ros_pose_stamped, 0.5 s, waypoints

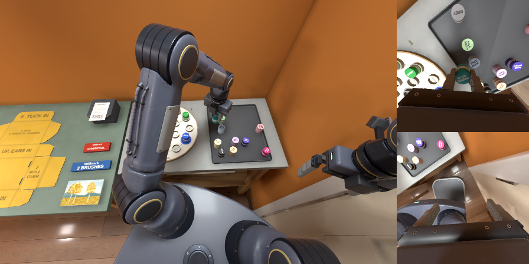R 261 -229 313, 0 0 -100, 0 -100 0, 110. L 498 126 108, 1 0 -100, -21 -98 0, 31. Base. Head 22 58. Camera 36 25 730, 49 20 -85, 38 -93 0
right_pose: {position: {x: 0.2613, y: -0.2289, z: 0.3134}, orientation: {x: -1.000, y: 0.000, z: 0.001, w: 0.001}}
right_gripper: {position: 0.1100}
left_pose: {position: {x: 0.4984, y: 0.1258, z: 0.1080}, orientation: {x: 0.994, y: -0.105, z: 0.003, w: 0.001}}
left_gripper: {position: 0.0306}
base: {forward: 0.0000, left: 0.0000, turn_left: 0.000}
head: {pan: 0.386, tilt: 1.015}

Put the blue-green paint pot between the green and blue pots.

right_pose: {position: {x: 0.2614, y: -0.2291, z: 0.3133}, orientation: {x: -1.000, y: 0.001, z: 0.001, w: 0.001}}
left_pose: {position: {x: 0.4495, y: 0.2306, z: 0.0901}, orientation: {x: 0.997, y: -0.082, z: 0.002, w: 0.000}}
left_gripper: {position: 0.0199}
base: {forward: -0.0002, left: 0.0000, turn_left: 0.000}
head: {pan: 0.385, tilt: 1.014}
